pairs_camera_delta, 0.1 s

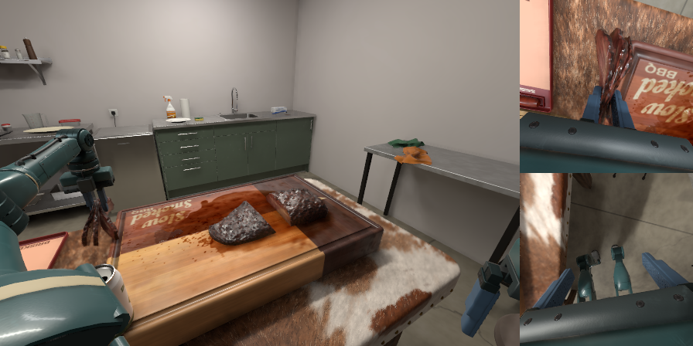R 303 196 224, 0 92 39, 80 24 -56, 110. L -481 106 637, 1 92 39, 90 -18 41, 18. Base. Camera 497, 0 -92 -39

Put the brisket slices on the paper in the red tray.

L: position x=+0 y=-1 z=+0 grip=-6 | base forward=-7 left=+4 turn_left=+0.0
